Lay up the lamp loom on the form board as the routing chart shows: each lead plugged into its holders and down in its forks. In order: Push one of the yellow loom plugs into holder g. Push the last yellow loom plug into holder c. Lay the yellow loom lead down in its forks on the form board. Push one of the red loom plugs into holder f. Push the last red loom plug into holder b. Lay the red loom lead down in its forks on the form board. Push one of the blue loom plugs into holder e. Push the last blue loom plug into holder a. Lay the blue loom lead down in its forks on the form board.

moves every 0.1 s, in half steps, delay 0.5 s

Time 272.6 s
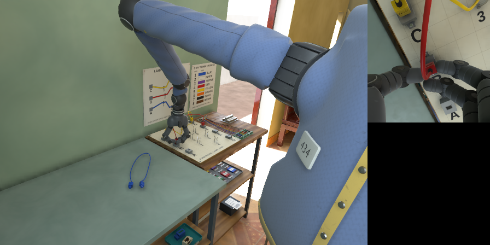C523 R498661555499599512595497533002t500484658i515518660m485499654e463499473

R504514500
R504514500
R504514500
R504512500
hold
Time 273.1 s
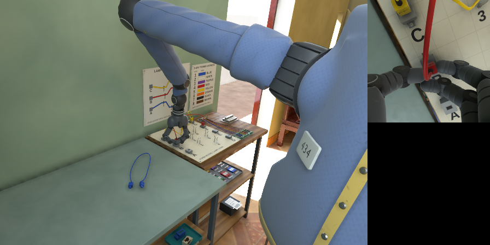C523 R498662555499599512594497533001t500485658i515519661m485498655e463500473

hold
hold
R504510498
R504512498
R504514498
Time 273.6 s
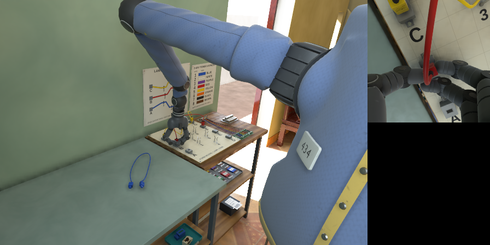C523 R498664555499599512594497533000t500486656i515517659m485498655e463501474

R504514498
hold
R504516498
hold
R504516498
hold
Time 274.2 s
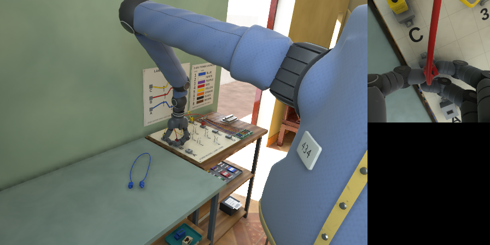C523 R499664555499599512595497533000t500487656i515517659m485498655e463501474

hold
R504504498t500506498i500492498m500498500
R504492498t500500501i500499500m500499500
R502492497t500499500i500501500m500501500
R503494495t500498499i500502499m500503500
R511490488504500505500t500497499i500503499m500505500
R522482478510500510500t500492501i500507500m500514502e507484504
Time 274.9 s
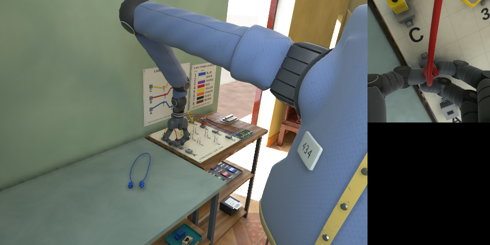C523 R498664555499599512595497532000t500487656i515517659m485498655e463502474

R531468462516500516500t500489502i500510501m500518503
R533456450519502520500t500493502i500505501m500518504
R530446448521506516500t500498501i500500501m500512503
R519440455524510511500i500496500m500507502
R511440469531518506500i500496500
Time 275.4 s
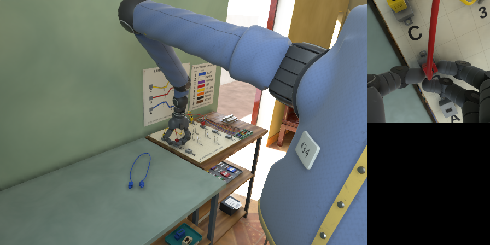C523 R501663553496599515595499533009t500481656i515522659m485504655e463499473

R505442482538528501500e444492405
R504448493542532499500
R502454501543532497500
R498462503539530500500
R498468503534524501500
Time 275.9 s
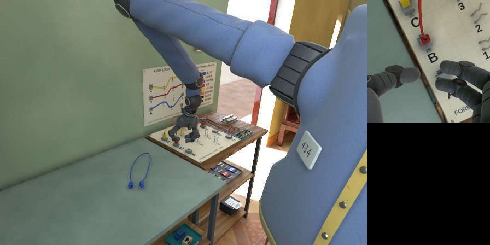C523 R506648542486592537596505526026t500475658i515524660m485522659e459488462

R501480503523516499500
hold
R502498501
hold
hold
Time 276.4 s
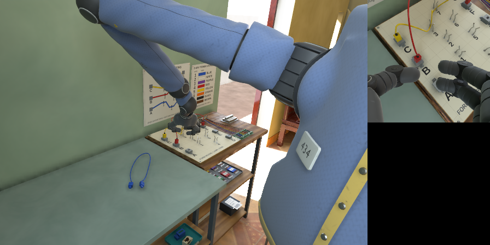C523 R507636543499573568600501501025t500475658i515523660m485523660e442496432

hold
R497492510e507498516
R493486528500498500500t500502500i500498500m500499500
R486480549
R479478564499496502500t500502499i500498499m500498499e517484542
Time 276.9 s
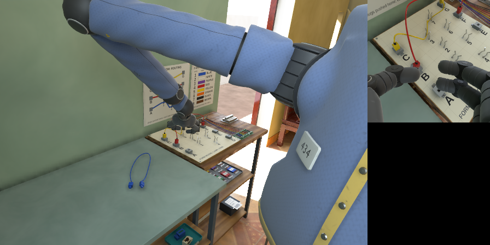C523 R506635544501570571600500498025t500475658i515523660m485523660e440499427

R477472572497496501500t500499500i500500501m500501500e522480550
R477472572497496501500t500500501i500500501m500500501e522484547
R475470571498496499500t500500501e520488541
R477472568500494500500e518494540
R482478552e518496538
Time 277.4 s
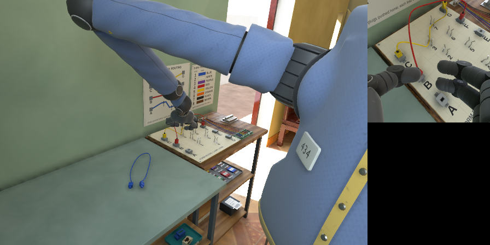C523 R503633551501570571600500499023t500477658i515522660m485522659e441497431

R489484535e512502528
R497490517e504508514
R501494503e500510507
Re500510507
hold
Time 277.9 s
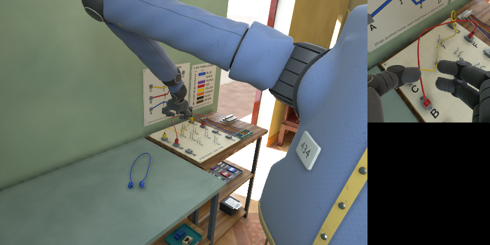C523 R496626572498571570600500503023t500477659i515522661m485522660e448491443

R503498499497498501500
R500502500489496499500
R499508502479494497500
R495518504466492495500
R495526504453488494500
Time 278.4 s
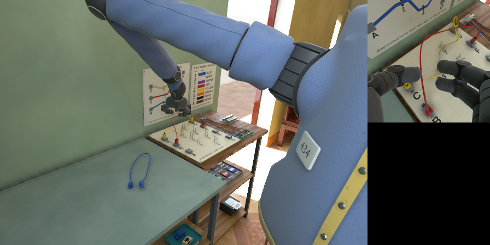C523 R495625574498571570600500504023t500477659i515522661m485522660e448491444

R493528505447486495500
R493528505446484497500e574496609
R494522503458486497500e567504596
R496512502470490499500e550510570
R498502499484496500500
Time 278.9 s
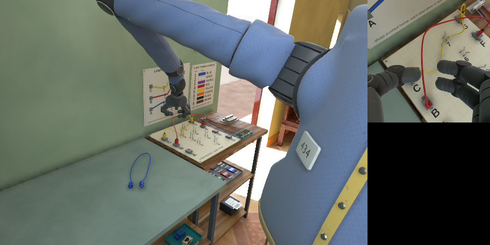C523 R494630575497583555600498508023t500477659i515522661m485522660e453487451

hold
hold
hold
hold
hold
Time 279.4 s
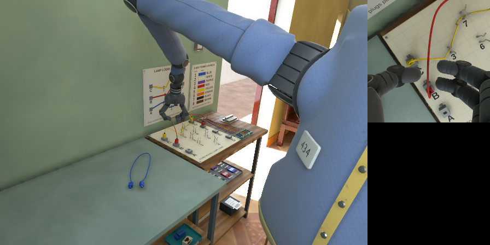C523 R492637576496598521598500519023t500477659i515522661m485522660e468485473

R501498498
R501498498
hold
hold
R502504501497498501500
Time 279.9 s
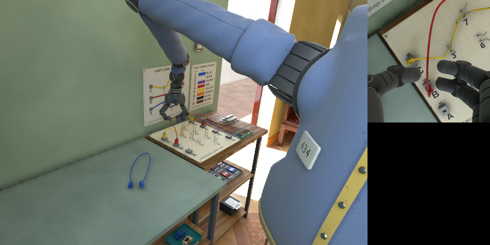C523 R493637576496598520598500519023t500477659i515522661m485522660e468485473

R501512505491498499500
R500522509488498498500
R500528509486498497500
R500526507486498497500
R500516504489498499500
R502506501
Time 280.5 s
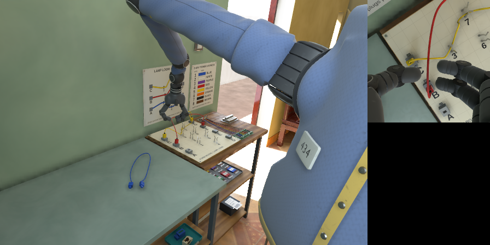C523 R492638576496598519598500520023t500477659i515522661m485522660e469486474

hold
hold
hold
Rt500504500i500495500m500496500
Rt500505500m500495500
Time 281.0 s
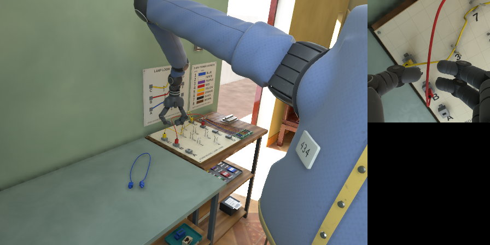C523 R492645578499600507598500521023t500477659i515522661m485522660e474492483

Ri500494500m500495500
Rt500504500i500494500m500495500
Rt500503500i500494500m500495500
Rt500503500i500494500m500495500
Rt500504500i500494500m500495500
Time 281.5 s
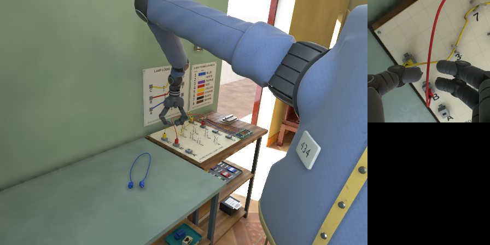C523 R492645578498600507598500521018t500479659i515519661m485520660e474492483

Rt500504500m500495500
Rt500505500i500494500m500495500
Rt500505499i500494499m500494499
Rt500505499m500494499
Rt500501499i500498499m500497499
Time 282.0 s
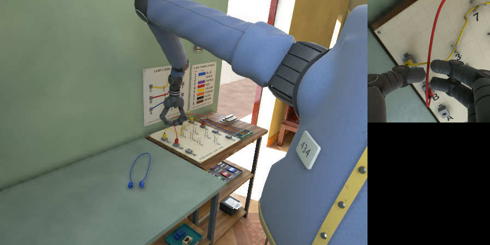C523 R492645578498600507598500521005t500484659i515511661m485513660e474492483

Rt500503498i500496498m500497498
Rt500505496i500495496m500496497
Rt500506496i500494496
hold
Rm500496498
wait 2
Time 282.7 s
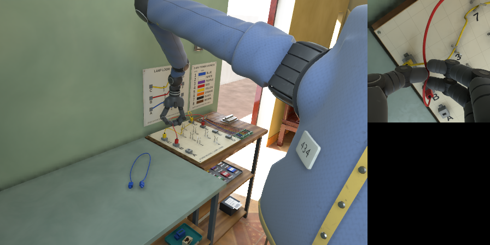C523 R492645578498600507598500521000t500488659i515506661m485507661e474492483

hold
hold
hold
R502496497
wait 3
R509496496499514502500
R517496494497530501500
R528498491498548499500e528488523
R534498489498560499500e531482522
R539500488500564500500e533482523
R539502488501566498500
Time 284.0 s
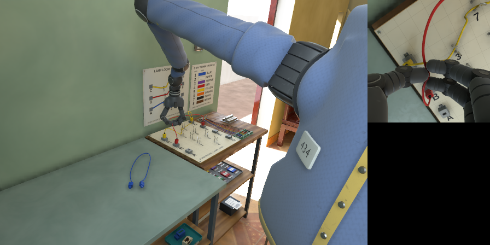C523 R492645578498600507598500520000t500488659i515506661m485507660e474492483

R539506488499566497500
R539510488498566499500
R541516489500566500500
R538520490500566500500e545502537
R539524488499564497500e549504539
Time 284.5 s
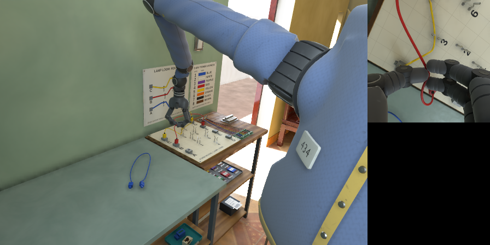C523 R501646575502600506594501465000t500488659i515506661m485506660e482484487

R539524488499562497500e545508537
R533520491501552498500
R523514492501538498500
R512506495500520500500
R504498498
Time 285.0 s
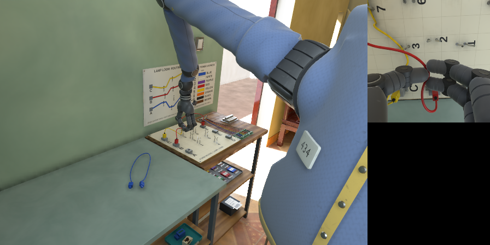C523 R511651573505600503555500417000t500488659i515506661m485506660e493481494

hold
hold
hold
R503502502499492495500
R506508506496486491500
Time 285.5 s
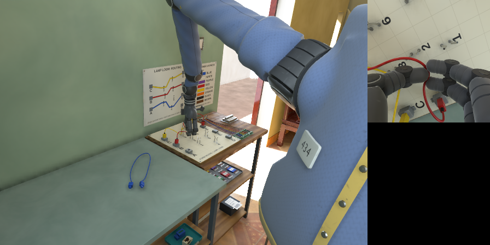C523 R516655571506600501528500404000t500488659i515506661m485506660e498481498

R506514506494484490500
R507518504494486490500
R505516503
R504510500
R504504498
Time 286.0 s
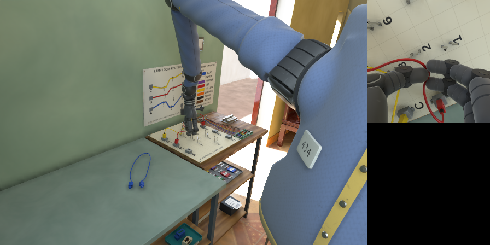C523 R517656572509600500534497406000t500488659i515505661m485506660e496483498

hold
hold
hold
hold
R502500501500498500500
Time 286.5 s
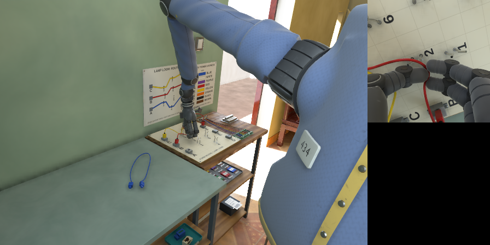C523 R517660573514599498539493408000t500488659i515505660m485506660e494489499

R502502501
R501506503500502500500
R499510502502506501500
R500512500502514504500
R498512499504522505500
R499510497502520504500
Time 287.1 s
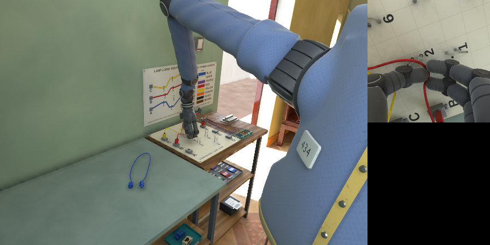C523 R517661573514599499540493409000t500488659i515505660m485506660e494489499

R502506497502514504500
hold
R501498498
hold
hold
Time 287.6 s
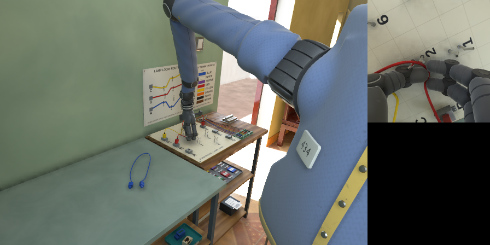C523 R516665574512599499528496404000t500488659i515505660m485506660e498491502

R502498492500504500500i500495498
R502496485502508501500
R500496477502510501500
R499498469502514501500
R498498467502516501500
R498498467503514502500e510494503
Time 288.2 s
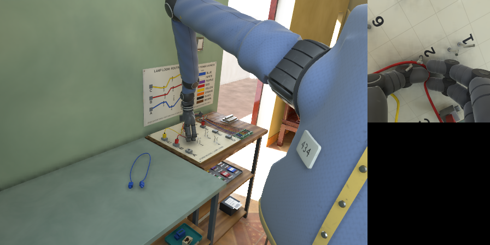C523 R516666573511599499524497403000t500488659i515505660m485506660e499490502

R499498474502510501500
R499496481502508501500
R500496491
hold
hold
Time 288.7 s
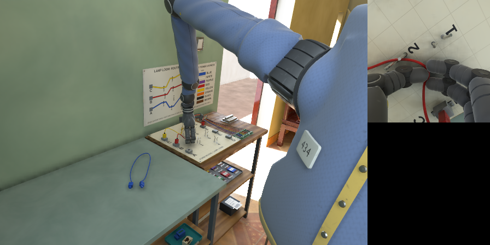C523 R516666566509600500512499401000t500488659i515505661m485506660e499486501

R501496498
hold
Rt500501498i500500498m500502499
Rt500494499i500510499m500510500
Rt500489500i500516500m500515501
Rt500489501i500516501m500514501
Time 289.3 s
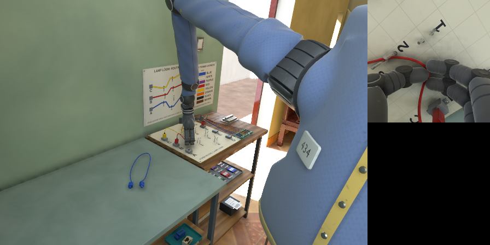C523 R515666564509600501509500400000t500488659i515505661m485506660e499485500

Ri500509501
Rt500498500i500503500m500503500
hold
hold
hold
R502494497
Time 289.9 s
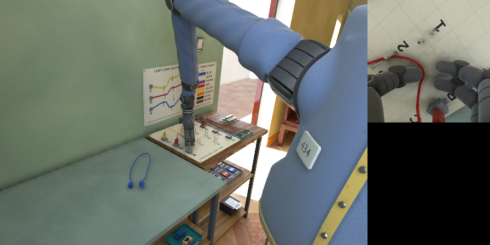C523 R515666564509600501509500400022t500477659i515522660m485521660e499485500

R502484497501496498500
R502468497500492496500
R501452498502484492500
R504442500505478491500
R506442501509468492500
R508452507513460494500
R511464513519452495500e448506459
R512470516524446495500e449512460
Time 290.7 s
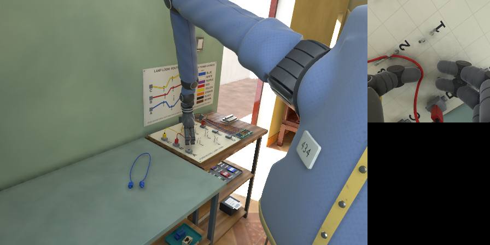C523 R515662564511599501513500401023t500476659i515522660m485522660e494481496

R513472517526444492500e447524460
R512474519528444488500e445530459
R512476519529444486500
R512476519530446485500
R513476517532448481500
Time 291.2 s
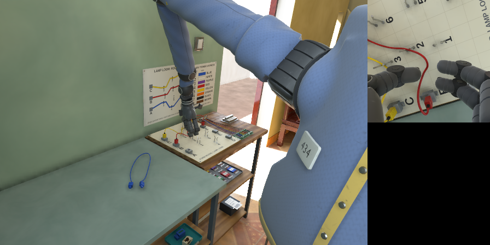C523 R517650566514598516543508410023t500477659i515522660m485522660e483478485

R515476518532448477500e450560467
R515476518531450474500e453566469
R512478519531454474500e455574470
R510482515527464476500e462570474
R508486509520476481500
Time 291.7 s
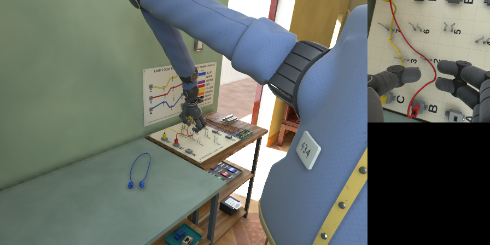C523 R519643572509589545583518448023t500477659i515522660m485522660e469484473

R507492504512488491500
R504496500504496498500
hold
hold
R498498508498510503500
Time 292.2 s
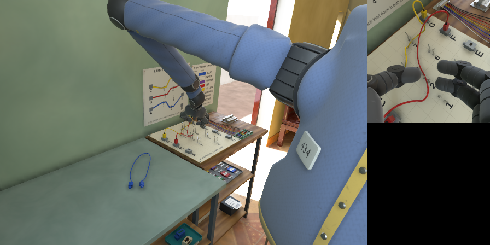C523 R522637578502571571600502495023t500477659i515522660m485522660e455501462

R494500522493520505500
R490506538488534505500
R486508552485546505500e523486529
R481508558485552505500e530490540
R482508559486554504500e535498548
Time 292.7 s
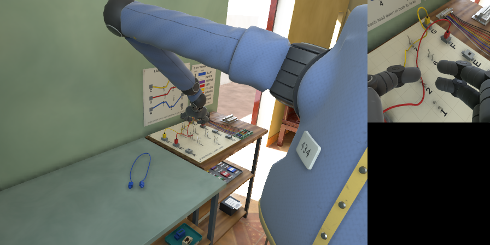C523 R522637579502569572600500497023t500477659i515522660m485522660e455502462

R482510556490554501500e536512553
R483508555493552500500
R487504543496542500500
R493502528498528499500
R498498512500514500500
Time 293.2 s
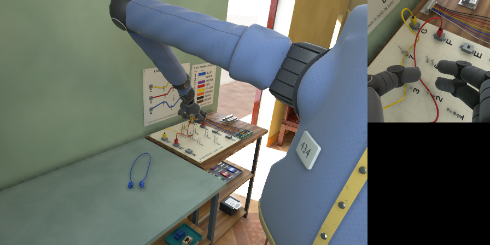C523 R519640592523577560592503460023t500477659i515522660m485522660e461498469

R499496502500504500500
hold
hold
hold
hold
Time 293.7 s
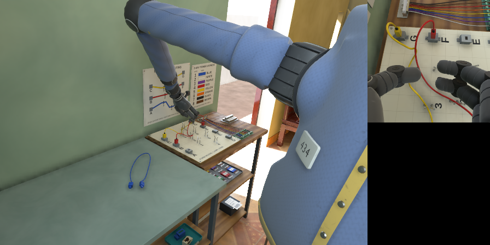C523 R516643603542580544571501430023t500477659i515522660m485522660e467501478

hold
R503496499
hold
hold
R504498498
hold
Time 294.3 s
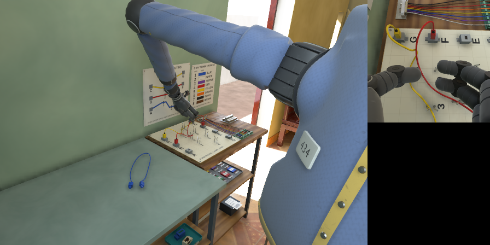C523 R516643603543580543570501429023t500477659i515522660m485522660e468501479

R501502503496500500500t500502500i500499500m500499500
R501508510491498499500t500504499i500498499m500498499
R501518522482498499500t500502500i500499500m500499500
R502530533473496499500t500502499i500498499m500498499
R504534537471496498500t500503499i500497499m500497499
R507532532478496499500
R507528520486496501500t500498501i500501501m500501501
R511522509t500498501i500500501m500500501
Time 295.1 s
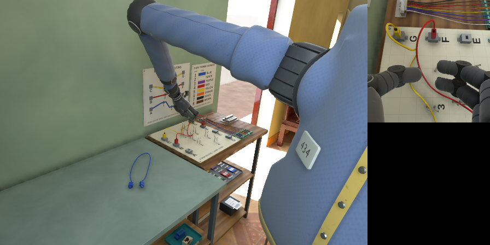C523 R516645605543581539571497429019t500479658i515521660m485521660e471504483

R511516504
R509512501499500502500
R507506500
hold
R503498499
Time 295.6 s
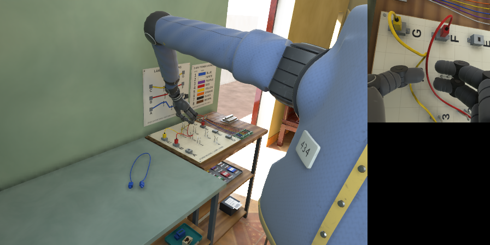C523 R517655613544587523572481433016t500480658i515519660m485519660e482513495

hold
hold
hold
hold
R500494496
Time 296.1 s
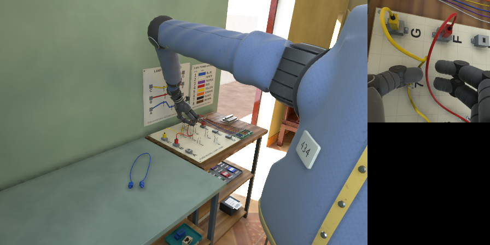C523 R518658613543587523572481433016t500480658i515519660m485519660e483515497

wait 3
R503498499501504489500t500505500i500495500m500495500
R503500499505506480500
R500500500506508478500t500505500i500495500m500495500
R500500500504506481500t500503500i500495500m500495500
R504498500501504489500t500503500i500495500m500495500
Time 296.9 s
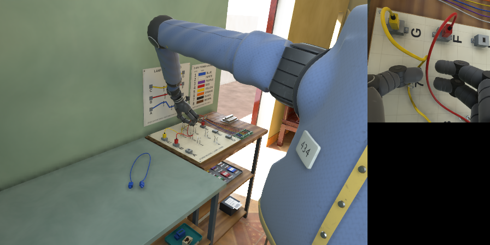C523 R518657613543587523572482433016t500480658i515519660m485519660e483515497

R504496498502502497500t500503500i500495500m500495500
Rt500504500i500495500m500495500
Rt500504500i500495500m500495500
Rt500505500i500494500m500494500
Rt500501499i500498499m500498499
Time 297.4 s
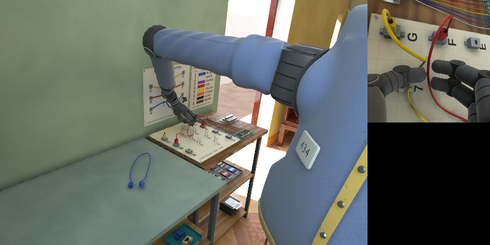C523 R518658614557579523565473429004t500486659i515512660m485512660e478525494

Rt500504497i500496497m500496497
R503496499499498502500t500506496i500494496m500495497
R505492496496492507500
R508486493492484514500t500506497
R515480490488474525500m500496498e520456514
